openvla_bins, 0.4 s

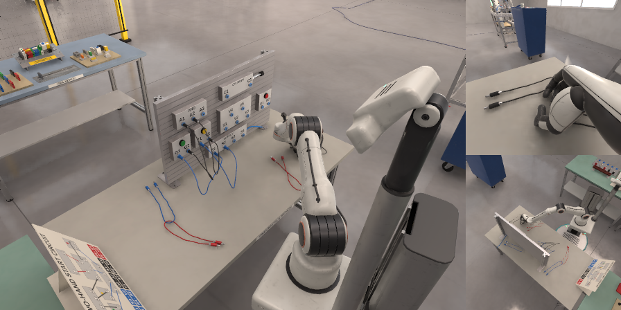R 367 -43 1799, 0 32 95, 100 1 -1, 10, tips 25 44 154, 25 90 156, 9 62 105, -14 57 94, -30 56 85. Base. Camera 1093, 1 -78 -63

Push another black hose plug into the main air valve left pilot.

128 144 111 128 128 128 19 128 128 128 128 128 128 128 128 128 128 128 128 128 128 128 128 128 128
